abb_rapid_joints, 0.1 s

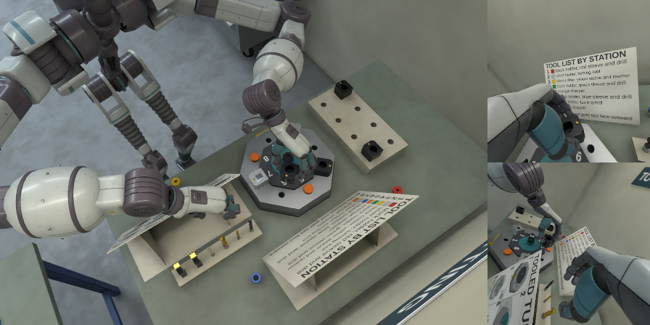R joints 135 55 -108 109 98 -47 3, 716 -157 291, 1 0 -100, 64 77 0, 46, tips 21 25 153, 34 91 155, 9 91 155. L joints 87 44 -61 116 37 -86 85, 753 114 200, 13 -24 -96, -94 -33 -4, 44, tips 23 -25 153, 34 -90 154, 9 -90 154. Torso joints 454. Base. Camera 1031 -276 1164, -37 28 -89, 71 70 -7
T_ROB_R: MoveAbsJ [135.4,55.1,-108.1,109.1,98.1,-47.5,2.6], vmax, fine, tool0;
T_ROB_R: g_MoveTo 45.9;
T_ROB_R: Set_thumb [20.8,24.8,153.0];
T_ROB_R: Set_index [34.0,91.1,155.0];
T_ROB_R: Set_middle [9.4,91.1,154.7];
T_ROB_L: MoveAbsJ [86.8,44.0,-61.3,116.4,36.7,-86.4,85.2], vmax, fine, tool0;
T_ROB_L: g_MoveTo 44.5;
T_ROB_L: Set_thumb [22.5,-25.2,153.2];
T_ROB_L: Set_index [33.6,-90.2,154.5];
T_ROB_L: Set_middle [9.1,-90.0,154.1];
Set_torso [454.1];
Set_base [0.0,0.0,0.0];

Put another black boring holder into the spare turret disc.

T_ROB_R: MoveAbsJ [135.4,55.1,-108.0,109.3,98.0,-47.4,2.7], vmax, fine, tool0;
T_ROB_R: Set_thumb [21.0,24.5,153.3];
T_ROB_R: Set_index [33.9,91.6,155.2];
T_ROB_L: MoveAbsJ [86.5,39.8,-61.9,115.6,33.0,-92.5,93.8], vmax, fine, tool0;
T_ROB_L: g_MoveTo 29.7;
T_ROB_L: Set_thumb [23.6,-46.2,148.2];
T_ROB_L: Set_index [32.6,-79.4,152.3];
T_ROB_L: Set_middle [9.1,-80.6,151.1];
Set_base [0.1,0.0,0.0];
